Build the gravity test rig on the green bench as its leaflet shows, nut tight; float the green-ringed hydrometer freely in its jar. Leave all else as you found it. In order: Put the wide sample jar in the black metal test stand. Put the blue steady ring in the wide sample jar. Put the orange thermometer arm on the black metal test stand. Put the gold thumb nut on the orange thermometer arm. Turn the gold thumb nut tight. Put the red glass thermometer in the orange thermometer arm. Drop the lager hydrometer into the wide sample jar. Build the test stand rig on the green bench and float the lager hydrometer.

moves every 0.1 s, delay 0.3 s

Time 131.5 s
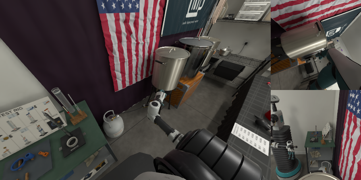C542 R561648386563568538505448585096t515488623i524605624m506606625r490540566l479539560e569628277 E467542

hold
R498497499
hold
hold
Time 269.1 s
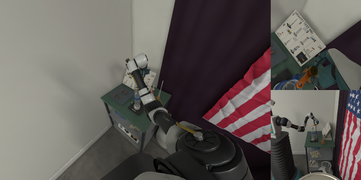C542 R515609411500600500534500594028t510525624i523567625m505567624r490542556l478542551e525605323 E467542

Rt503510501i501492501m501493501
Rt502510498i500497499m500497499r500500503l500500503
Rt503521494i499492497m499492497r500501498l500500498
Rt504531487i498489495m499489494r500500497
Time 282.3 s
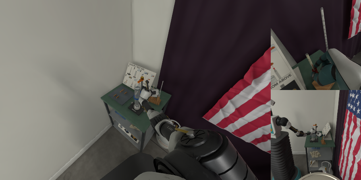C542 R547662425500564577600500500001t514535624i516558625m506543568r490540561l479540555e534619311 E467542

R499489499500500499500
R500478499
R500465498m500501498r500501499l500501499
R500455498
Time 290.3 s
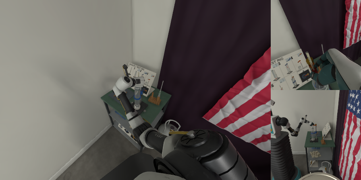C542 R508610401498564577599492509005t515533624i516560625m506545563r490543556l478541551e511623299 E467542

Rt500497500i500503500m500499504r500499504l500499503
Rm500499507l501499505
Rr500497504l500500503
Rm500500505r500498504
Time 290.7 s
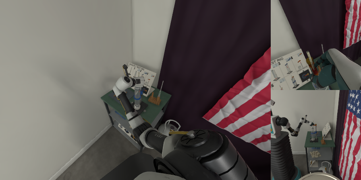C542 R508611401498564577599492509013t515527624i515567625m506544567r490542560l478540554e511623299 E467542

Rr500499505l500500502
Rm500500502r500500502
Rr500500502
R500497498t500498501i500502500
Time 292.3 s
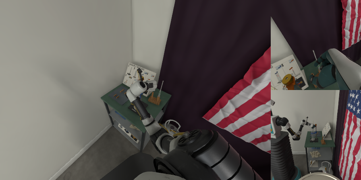C542 R534614395495560580599496509016t515525624i516568625m507543574r490540566l479539560e541629294 E467542

R548512510501500502500
R543510509501501502500
R532507507
R520503504500500501500
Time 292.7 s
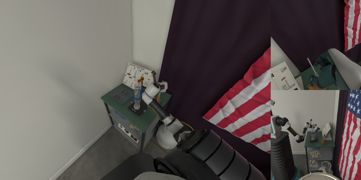C542 R557620400493558581600499509016t515525624i516568625m507543574r490540566l479539560e570620294 E467542

R508501501
hold
hold
R499498500
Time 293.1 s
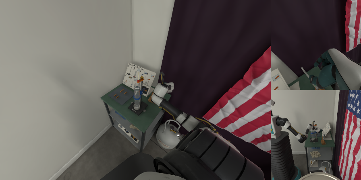C542 R564622402492557582600500509016t515525624i516568625m507543574r490540566l479539560e583611293 E467542

hold
R499499503
R499500507
R498502514500501500500
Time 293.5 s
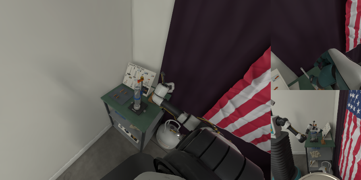C542 R565622402492558581600500509016t515525624i516568625m507543574r490540566l479539560e583611293 E467542

R497505522
R496505525
R497504521
R498502515
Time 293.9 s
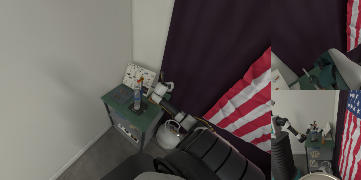C542 R564624408493558581600501508016t515525624i516568625m507543574r490540566l479539560e576615297 E467542

R498500510
R499499505
hold
hold
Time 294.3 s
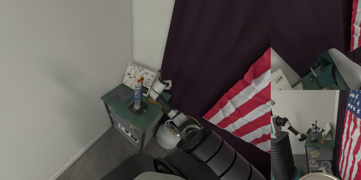C542 R564626415493558581600500508016t515525624i516568625m507543574r490540566l479539560e569617300 E467542

R499498499
hold
Rt500504500i500495500
hold
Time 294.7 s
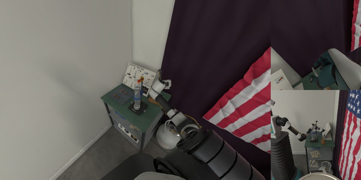C542 R564626415493558581600500508016t515525624i516568625m507543574r490540566l479539560e568617301 E467542

Rt500504500i500495500
Rt500504500i500495500
Ri500495500
Rt499503500i500495500
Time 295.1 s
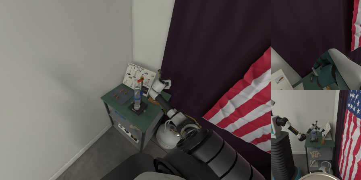C542 R564626415493558581600500508009t515529624i516563626m507543574r490540566l479539560e568617301 E467542

Rt500503500i501494500
Rt500504500i501495500
Rt500504500i501494500
Rt500504500i501495499
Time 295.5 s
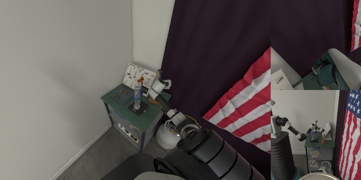C542 R564626415493558581600500508002t515533624i516557626m507543574r490540566l479539560e568617301 E467542

Rt500504500i500496499
Rt500502499i500496499
Rt501508497i501491497m500500498r500501498l500500498
Rt501512495i502486494m500500497r500500497
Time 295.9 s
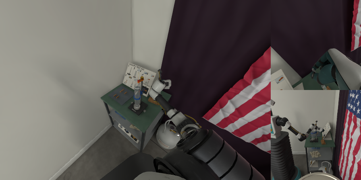C542 R564626415493558581600500508000t515535625i517553626m506543574r490540566l479539560e568617301 E467542

Rt502514495i503486494m500500497r500500497l501500497
Rm500500497r500500497
Rt501511497i502489496m500500497r500500497l501501497
Rt501506499i500494498m500500497r500500497
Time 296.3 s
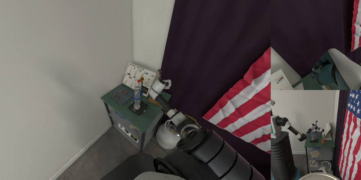C542 R564626415493558581600500508000t515537623i517551625m507543571r490540564l479539557e568617301 E467542

Rt500504499i499495498m500500497r500500497l500500498
Ri500494498m500500497r500501497l500500498
R500497499t501505498m500501498l500501498
R500495499m500501498
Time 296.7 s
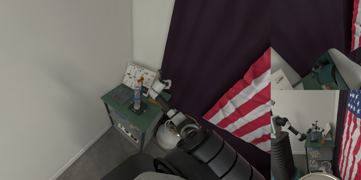C542 R564626415493558581600500508000t515537624i517552626m507543568r490540561l479540554e568617301 E467542

R499491499
R499486499r500502499
R499479499
R499472499
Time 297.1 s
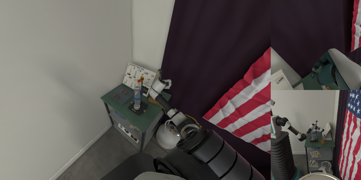C542 R564624415493558581600500508000t515536624i517552626m507544565r490541558l479541553e569616301 E467542

R498466499
R496461498
R492458495500501499500
R486455492
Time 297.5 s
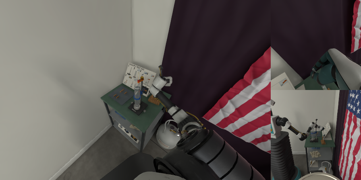C542 R564614415493557582600500508000t515536624i517552626m507544565r490542558l479541553e571613304 E467542

R480454489500501500500
R477454488500501500500
R473456486500501500500t501507499
R468458483500502500500
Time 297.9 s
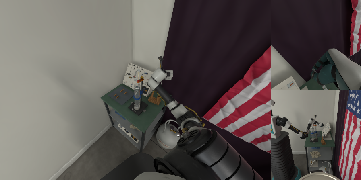C542 R559597413494558582600500507000t515536624i517552625m507544565r490542558l479541553e567610310 E467542

R465459480t501507498i501493497
R464460479t502509497i502491497m500501499r499500499l500501499
R464460479t502510496i502490496
R464461479t502511496i502488496m500501498
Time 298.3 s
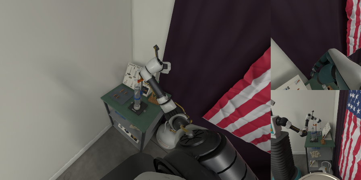C542 R547580406496558582600500505000t515537624i517552625m507544565r490542558l479541553e548611317 E467542

R463461480t502512496i502487495m500500499r500501499l500500499
R462462481i502487495
R461464484499499500500
R459466488t502511497i501490496
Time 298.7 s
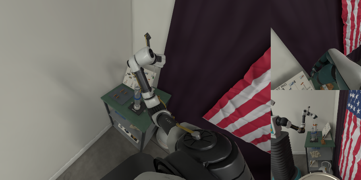C542 R532564398496558581600500505000t515537624i517551626m507545563r490542557l478542551e524606322 E467542

R461472492500498500500t502509497i501491496
R466480495t501508497i500493497
R471486497501498500500t501507498i500494498
R475490499t501505499i500495499m500500501l500500501
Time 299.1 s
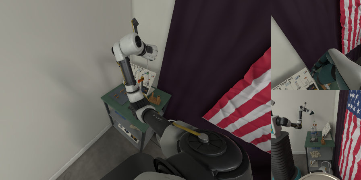C542 R516551394495559581600500506000t515537624i517551625m507545563r490543556l478542551e502596322 E467542

R480494501r500499501
R486499501501499500500l501500501
R492502501m500499501
R497503499
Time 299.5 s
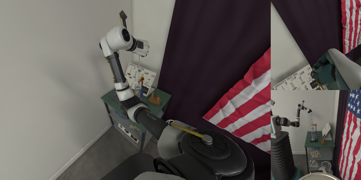C542 R506548394494558581600500508000t515536624i516552626m507545564r490543556l478542551e493591320 E467542

R499502498
hold
R500499498
hold
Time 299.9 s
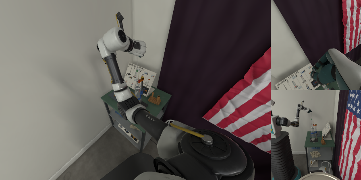C542 R504549395493558581600500509000t515536624i517552626m507544565r490542557l479541552e492592318 E467542

hold
hold
hold
hold
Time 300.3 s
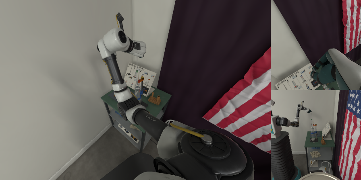C542 R504549395493558581600500509000t515536624i517552626m507544565r490542557l479541552e492592318 E467542

hold
hold
hold
R500498499500500501500
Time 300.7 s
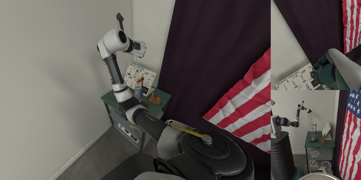C542 R504549395493558581600500509000t515536624i517552626m507544565r490542557l479541552e492593318 E467542

R500498500
R501498500501500501500
R501498500501500501500
R502499500
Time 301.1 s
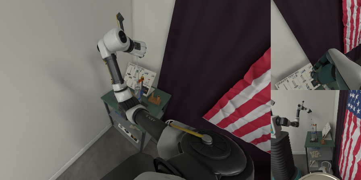C542 R504549395492558581600501509000t515536624i517552626m507544565r490542557l479541552e493592319 E467542

R502499501500500501500
R501499500500500502500
R501499500
R500500499
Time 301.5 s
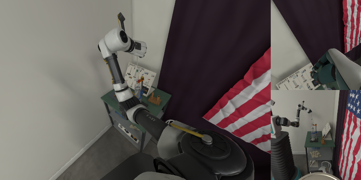C542 R505550396492557582600502509000t515536624i517552626m507544565r490542557l479541552e494592319 E467542

R500502498
R499504498
R499507498
R499509498
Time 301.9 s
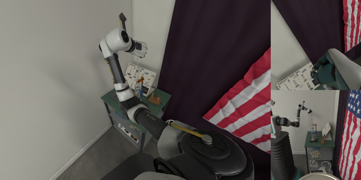C542 R505551396491557582600503509000t515536624i517552626m507544565r490542557l479541552e494593320 E467542

R500512498
R500516498
R500520498
R500524498
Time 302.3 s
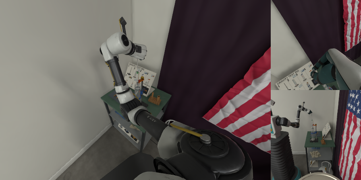C542 R505556397491557582600503509000t515536624i517552626m507544565r490542557l479541552e495596318 E467542

R499527498
R499530498
R499531498
R500534498
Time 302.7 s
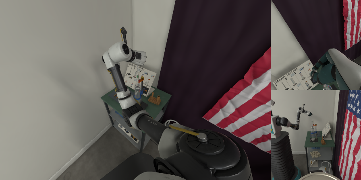C542 R505567396491557582600503509000t515536624i517552626m507544565r490542557l479541552e498604314 E467542

R500536498
R500536499
R499536499
R499534498
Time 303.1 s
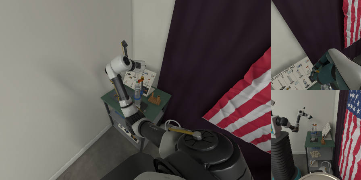C542 R505580396491557582600503509000t515536624i517552626m507544565r490542557l479541552e502613307 E467542

R499533498
R500531498
R500530498
R500527498
